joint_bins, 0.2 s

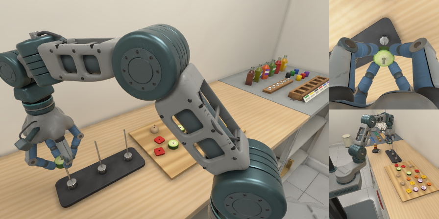R joints -33 0 33 72 0 76 20, 584 337 134, 0 0 -100, 98 22 0, 35, tips 0 -28 156, 27 0 156, 0 26 156, -26 0 156. Torso joints 581. Base. Camera 115 343 516, 67 -53 -52, -62 -78 -1

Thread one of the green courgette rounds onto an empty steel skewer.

128 128 134 141 128 108 128 32 128 128 128 128 128 128 128 128 128 128 128 128 128 128 128 128
